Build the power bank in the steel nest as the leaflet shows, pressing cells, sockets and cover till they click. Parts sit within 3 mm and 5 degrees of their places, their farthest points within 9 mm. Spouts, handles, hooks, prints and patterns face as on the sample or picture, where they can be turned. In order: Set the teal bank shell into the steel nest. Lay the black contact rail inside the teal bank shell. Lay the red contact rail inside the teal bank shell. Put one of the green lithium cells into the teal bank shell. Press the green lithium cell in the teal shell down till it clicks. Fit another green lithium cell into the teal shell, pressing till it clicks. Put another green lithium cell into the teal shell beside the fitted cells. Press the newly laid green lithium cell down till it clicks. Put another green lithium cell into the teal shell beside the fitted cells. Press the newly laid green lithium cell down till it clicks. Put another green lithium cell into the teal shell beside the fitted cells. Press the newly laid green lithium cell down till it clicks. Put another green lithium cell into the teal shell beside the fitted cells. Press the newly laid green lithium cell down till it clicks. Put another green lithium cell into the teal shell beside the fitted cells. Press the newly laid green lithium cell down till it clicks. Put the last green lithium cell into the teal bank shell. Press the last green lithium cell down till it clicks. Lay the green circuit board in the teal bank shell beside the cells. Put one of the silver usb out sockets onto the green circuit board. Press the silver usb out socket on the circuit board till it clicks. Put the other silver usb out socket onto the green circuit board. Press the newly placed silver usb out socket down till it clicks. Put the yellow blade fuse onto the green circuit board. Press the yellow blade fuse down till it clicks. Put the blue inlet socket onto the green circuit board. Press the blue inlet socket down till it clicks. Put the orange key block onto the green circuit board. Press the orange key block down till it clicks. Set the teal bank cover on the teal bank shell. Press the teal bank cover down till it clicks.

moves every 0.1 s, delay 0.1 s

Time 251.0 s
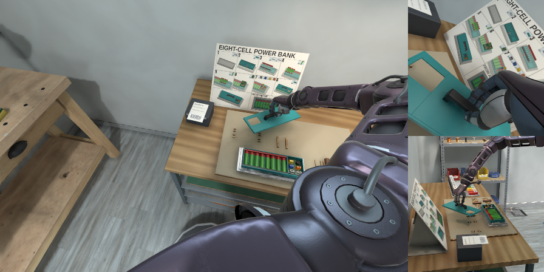C557 R578647372500600498463502593009t512528605i520549606m505550605r491536547l482535543e593560302

R502498492500471500500
R501498491500466500500
R501498489500463500500e491519503
R500499486500463500500
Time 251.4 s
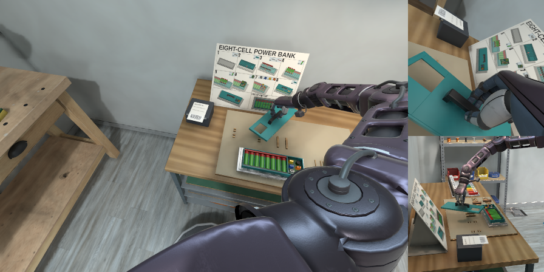C557 R579647370501600498430502571009t512528605i520549606m505550605r491536547l482535543e592563302

R502501480499462500500
R500502479500461500500
R498498479500463499500
R495498477500463499500
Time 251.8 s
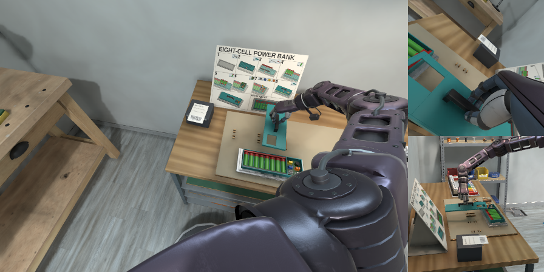C557 R579649362502600499402503522009t512528605i520549606m505550605r491536547l482535543e588572304

R494498474499463499500
R493499471499463499500
R493499469500463499500
R492499466500463499500
